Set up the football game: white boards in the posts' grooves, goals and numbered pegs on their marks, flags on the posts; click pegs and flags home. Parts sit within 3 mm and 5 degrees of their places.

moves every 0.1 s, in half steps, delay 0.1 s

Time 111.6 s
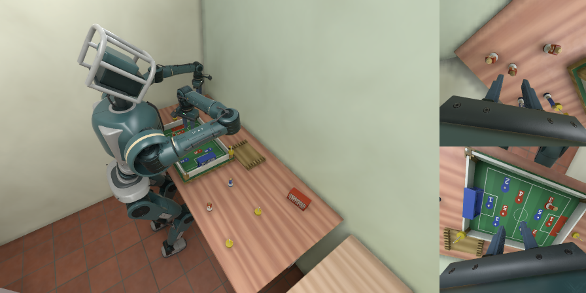C546 R464684458500600500410500543032e512625400 L467711584500600499473499404039e407646541

R576500443498460499500 L500508500
R574500445498462499500
R574500442498460499500
R576500443500460500500
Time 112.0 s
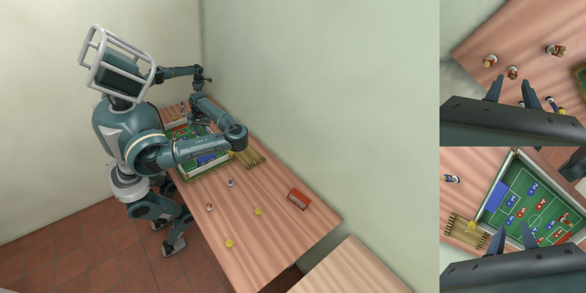C546 R479684446500600500401500516032e517628381 L468714584500600500472500404039e407648540

R574500445500460500500
R576500443498460499500e496508414
R576500443498460499500e491506420
R576500443498460499500e488508427
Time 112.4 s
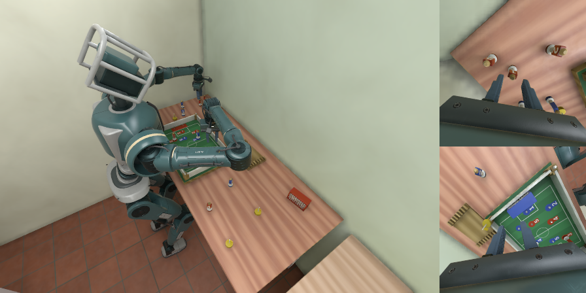C546 R495684434500600500401500487032e518631362 L468714584500600500472500404039e407648540

R576500443500460500500
R574500442500460500500
R576498443500460500500
R576500443498460499500
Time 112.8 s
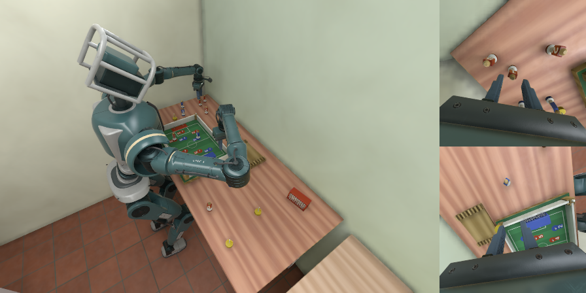C546 R511684422499600500408499460032e515633347 L468713584500600500472500404039e407648540

R574500445500460497500
R576500443501458498500
R576500443500460500500
R574500442498460499500
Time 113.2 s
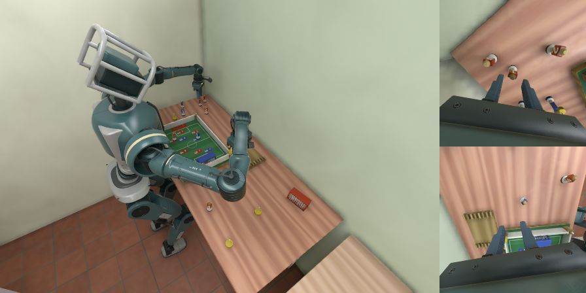C546 R528684408500600500426500433032e510636335 L468713584500600500472500404039e407648540

R573500444498460499500e486498476
R572498445500462500500
R565498453500464500500
R552500463498472499500
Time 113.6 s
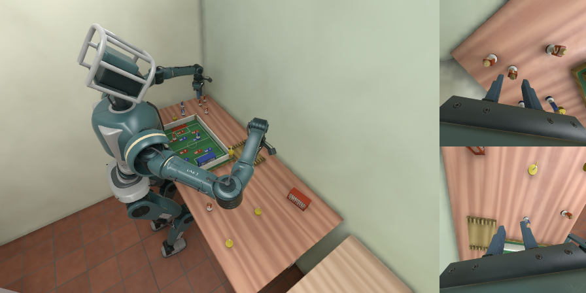C546 R543684397499600500447500415032e508636331 L468713584500600500472500404039e407648540

R533502476500482497500
R516500487
R505500497500496500500
hold
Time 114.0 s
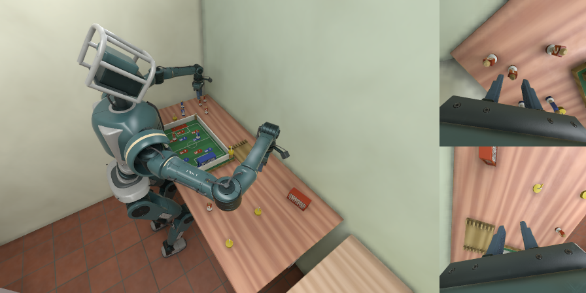C546 R549684392500600500457500410032e507637330 L468714584500600500472500404039e407648540

R499500502500500500500
L500502500
L498508499502504501500
L498518499502510501500
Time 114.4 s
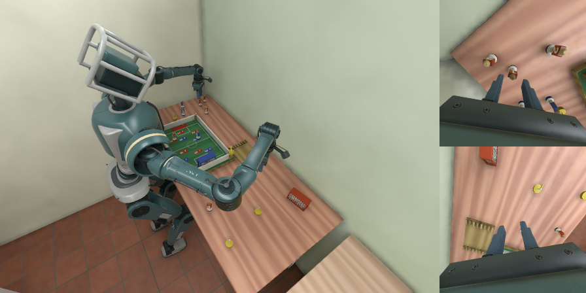C546 R549684392500600500458500409032e507637330 L468714584500600500472500404039e407648540

L500536500502510501500
L500550500500506500500
L500552500500504500500e515520492
L500542500
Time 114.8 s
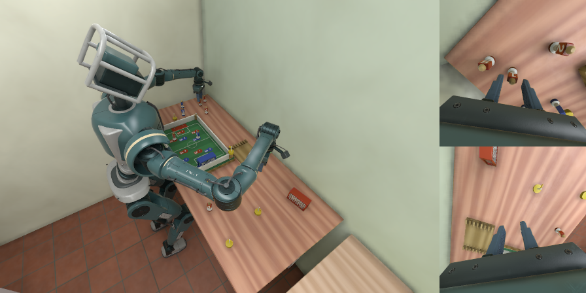C546 R549684392500600500457500409032e507637330 L468720584500600500467500406039e408651540

L500522500
hold
hold
L500500500500500500461
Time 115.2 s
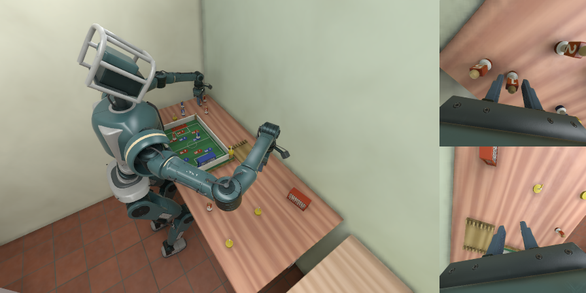C546 R549684392500600500457500410032e507637330 L467726584500600500466500406039e410653539

hold
hold
hold
hold
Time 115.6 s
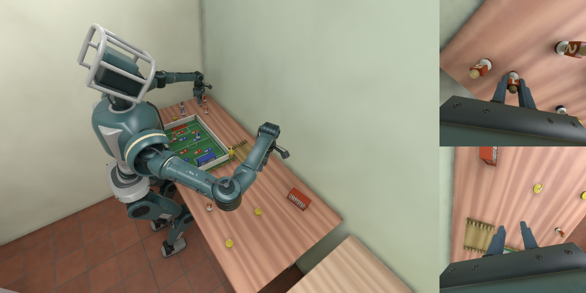C546 R549684392500600500457500410032e507637330 L467726584500600500466500406022e410653539

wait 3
L501484498
L499464494500498500500
L495438478500492500500
L488424459498486499500
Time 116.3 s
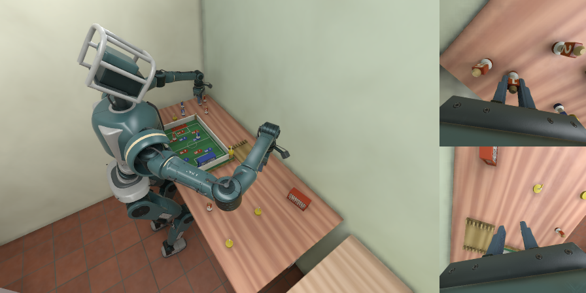C546 R549684392500600500457500410032e507637330 L468723584500600500466500406021e408651540

L481428429498478499500
L473446407497472500500e421462520
L469466391497468500500
L468482385497466500500
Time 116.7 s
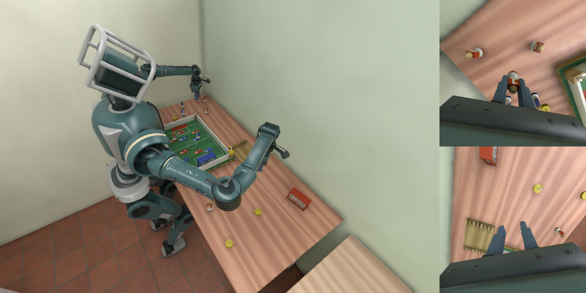C546 R549684392500600500457500410032e507637330 L464709571500600501480501402021e393643544

L468494385497466500500
L468498385499466502500
L467500384499464502500
L467502387497464500500e476498501
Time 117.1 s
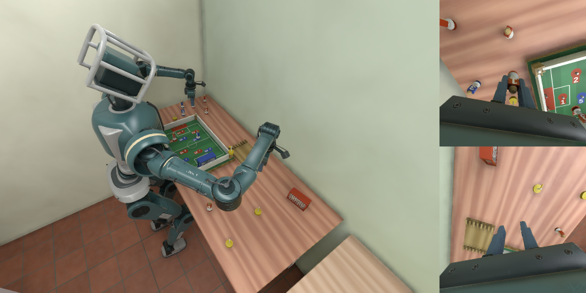C546 R549684392500600500457500410032e507637330 L457706548500600501504501400021e381641546

L468504385497464500500e484498500
L468504385499466502500e494500501
L468506388499466502500e507502501
L470512392499468502500e516504500
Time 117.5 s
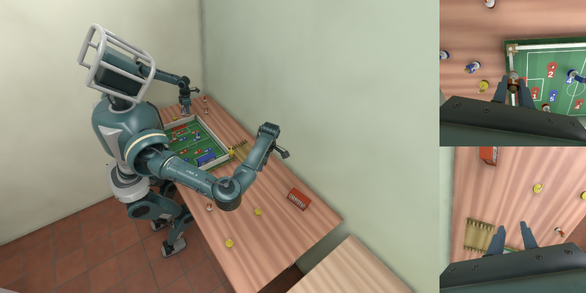C546 R549684392500600500457500409032e507637330 L450706524501600502529501404021e377641546

L472524399499470502500e526510500
L475536411499472502500
L484542445499482502500
L492538478
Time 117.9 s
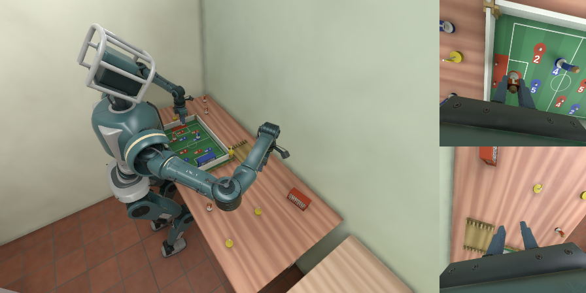C546 R549684392500600500457500410032e507637330 L443712502500600502551501414021e383644545

L498526496
hold
hold
hold
